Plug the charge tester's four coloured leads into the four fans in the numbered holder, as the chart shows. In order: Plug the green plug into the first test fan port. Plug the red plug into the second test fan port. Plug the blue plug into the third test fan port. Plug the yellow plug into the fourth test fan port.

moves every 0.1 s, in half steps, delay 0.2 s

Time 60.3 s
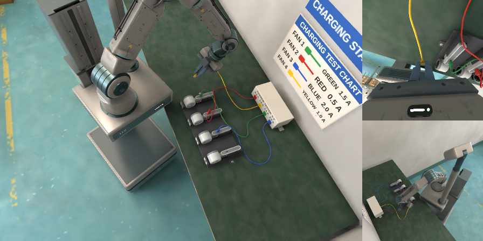C564 R539718417458591495564526428011e498606414

R598472441530478485500
R593476431530478485500
R586482423529478486500
R578486416529478487500
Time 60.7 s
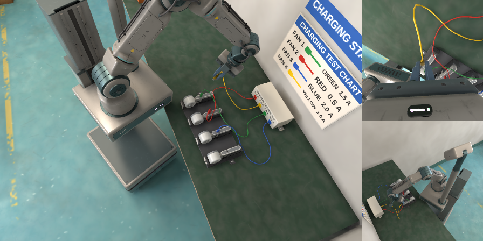C564 R558711408466594506576532443011e505607405

R571490410529478487500
R564494405529478486500
R557498400529478486500
R545502394529476486500
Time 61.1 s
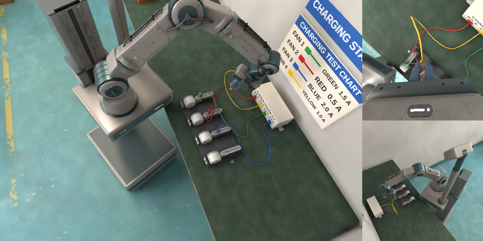C564 R575708392472594521586534463011e514611391

R534506391531476486500
R520510389531478486500
R509514388530478485500
R492516392530476485500
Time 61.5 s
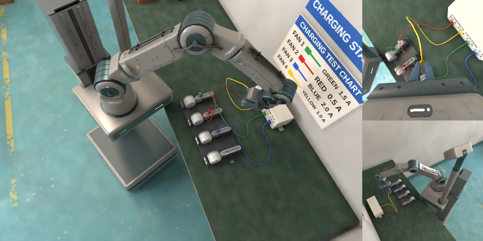C564 R584708370476591535594531485011e521618373

R476520395530476485500
R464524402531476486500
R454528409531476486500
R446534420531476486500
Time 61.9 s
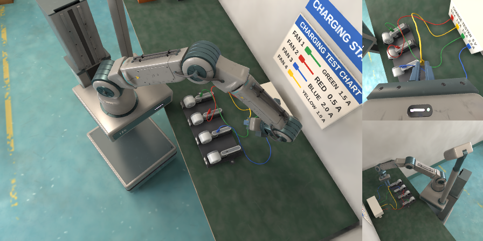C564 R583712346478583552598520509011e524628349

R444540430531478486500
R451542447528480488500
R460542460522482491500
R473536478512488494500
